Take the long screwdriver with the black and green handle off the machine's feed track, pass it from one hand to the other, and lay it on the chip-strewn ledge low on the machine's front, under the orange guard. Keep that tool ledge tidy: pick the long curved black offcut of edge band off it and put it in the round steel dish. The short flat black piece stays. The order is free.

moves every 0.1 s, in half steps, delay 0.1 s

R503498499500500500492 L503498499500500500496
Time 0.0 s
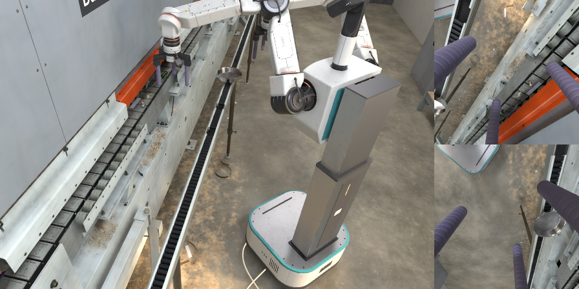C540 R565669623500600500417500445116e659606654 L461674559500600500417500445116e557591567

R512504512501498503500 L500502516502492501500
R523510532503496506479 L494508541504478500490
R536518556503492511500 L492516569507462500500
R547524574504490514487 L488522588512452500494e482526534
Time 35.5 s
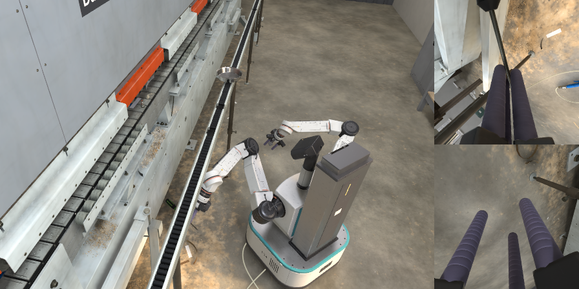C540 R608866690472589535405477481056e724806661 L475831495452576456557565550011e556801602

L437464579496522514500e491570527
L439466583496528511500e496554519
L441468588497534510500e505532512
L443470589499538509500e506514506
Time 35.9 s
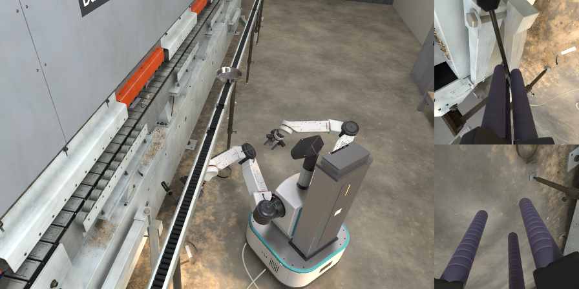C540 R608866690472589535405477481056e724806661 L461823514438569463559572537011e555817608

L443470589500542507500e501506503
L443472592499544506500e505490499
L446472591499542506500e509480496
L446470591499542506500e496488495
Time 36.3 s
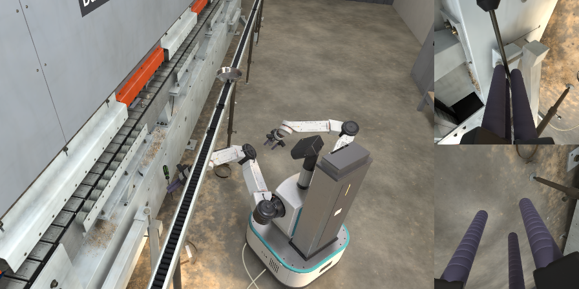C540 R608866690472589535405477481056e724806661 L449817535426566483564575516011e556819609

L447472590500540504500e487494495
L449476586498534503500e490490494
L451478583499528502500e492484493
L453482579500522500500e491484492
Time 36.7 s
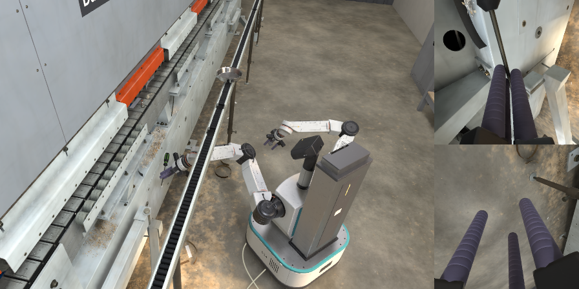C540 R608866690472589535405477481056e724807661 L437812555423564502564577497011e554817608

L453484575498516499500e488490493
L456486571498510499500e487496495
L458490568498506496500e482500494
L460492564498502496500e482500494
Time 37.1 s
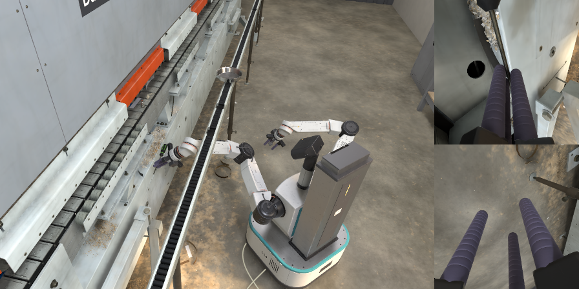C540 R608866690472589535405477481056e724806661 L427810572425565509564576489011e552815607

L460494564499500495500e479502492
L461492563499498495500e471502490
L463494559496498495500
L468494553498500496500
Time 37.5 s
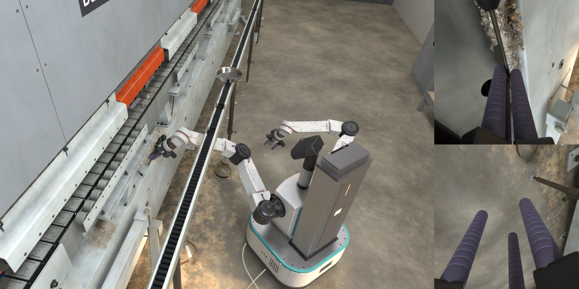C540 R608866690472589535405477481056e724807661 L418809587428569506568572488011e546815605

L478494538499500497500
L489496514
L498496503
hold
